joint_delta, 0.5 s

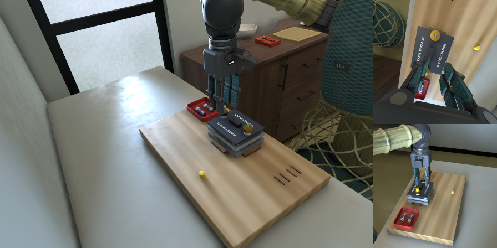R joints 117 16 75 90 -64 -84 -32, 731 102 162, 0 0 -100, 98 19 0, 35. Torso joints 477. Camera 982 590 504, -22 -77 -60, -93 35 -11

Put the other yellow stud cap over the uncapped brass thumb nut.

R460368503278501467421500
